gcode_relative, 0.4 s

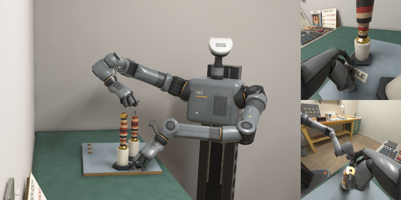R 527 -278 273, -46 13 -88, 40 91 -8, 13, tips 17 25 108, 26 65 110, 6 44 66, -13 42 58. L 616 -182 31, -10 -46 -88, -100 6 8, 22, tips 17 -20 108, 26 -73 109, 6 -44 75, -13 -40 66. Camera 2174 550 648, -90 -40 -18, -41 91 4

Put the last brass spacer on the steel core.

T1 G91 G1 X-6.2 Y17.9 Z-9.1 A-0.3 B0.1 C1.1 S0.0
T2 G91 G1 X0.0 Y0.0 Z0.0 A0.0 B0.0 C0.0 S22.3
